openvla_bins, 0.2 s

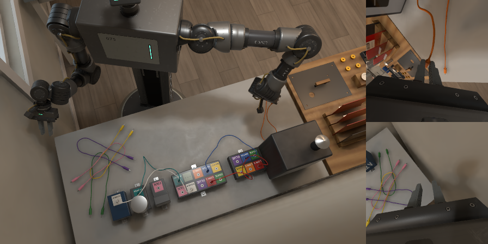R -618 46 1374, -10 86 51, -99 -13 3, 26. L 446 -105 1499, 54 22 81, -72 -38 58, 11. Base. Camera 1489, 2 -33 -94

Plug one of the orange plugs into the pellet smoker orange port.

128 128 128 128 128 128 60 113 146 117 92 139 121 0 128 128 128
